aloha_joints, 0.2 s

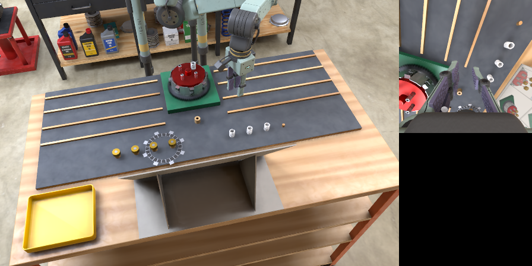R joints -72 106 72 101 69 104 37, 668 146 124, -1 0 -100, 95 32 -1, 27. Torso joints 562. Base. Camera 1438 -110 926, -60 10 -79, 20 98 -3
[-1.255, 1.856, 1.255, 1.764, 1.212, 1.815, 0.649, 0.23, 0.562, 0.000, 0.000, 0.000]

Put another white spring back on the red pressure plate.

[-1.200, 1.852, 1.345, 1.611, 1.273, 1.773, 0.907, 0.23, 0.562, 0.000, 0.000, 0.000]
